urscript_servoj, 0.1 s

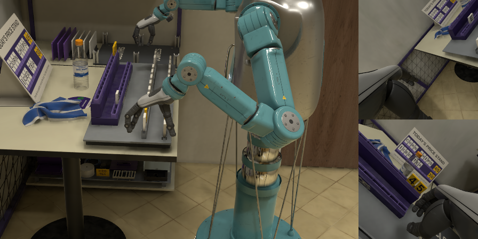R joints 53 60 -49 85 65 -50 7, 579 -399 921, 5 -1 -100, 98 21 5, 24, tips 15 28 125, 24 66 126, 7 66 126. L joints -24 39 54 134 63 -87 -1, 304 465 974, 0 0 -100, -100 0 0, 96, tips 15 12 123, 21 -106 124, 4 -106 125. Torso joints 323. Base. Camera 1 1589 1599, 18 -87 -45, -97 -22 4
servoj([0.9316, 1.0518, -0.8561, 1.4841, 1.1285, -0.8809, 0.1176]) # right
rq_move(192) # right
set_thumb([0.015, 0.028, 0.125]) # right
set_index([0.024, 0.066, 0.126]) # right
set_middle([0.007, 0.066, 0.126]) # right
servoj([-0.4241, 0.6781, 0.9439, 2.3333, 1.0980, -1.5195, -0.0221]) # left
rq_move(0) # left
set_thumb([0.015, 0.012, 0.123]) # left
set_index([0.021, -0.106, 0.124]) # left
set_middle([0.004, -0.106, 0.125]) # left
set_torso([0.323])
set_base([0.000, 0.000, 0.0000])

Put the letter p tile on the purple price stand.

servoj([0.7929, 1.1539, -0.8466, 1.5673, 1.1574, -0.7628, 0.1362]) # right
set_index([0.023, 0.066, 0.126]) # right
servoj([-0.4236, 0.6793, 0.9421, 2.3319, 1.0968, -1.5190, -0.0221]) # left
